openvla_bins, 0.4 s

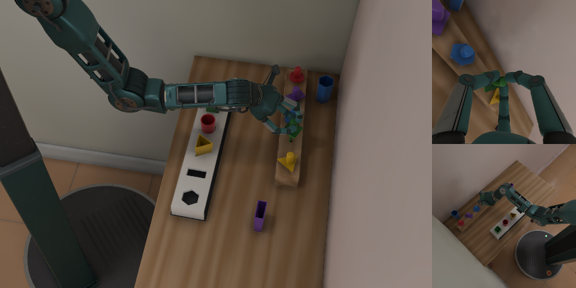R 210 -62 1628, 76 42 50, 24 53 -81, 15, tips 0 -17 152, 9 5 150, -16 9 152. Base. Camera 2247, 0 -56 -83

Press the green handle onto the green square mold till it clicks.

99 87 97 128 118 114 0 128 129 128 126 127 126 130 127 127 128 128 128
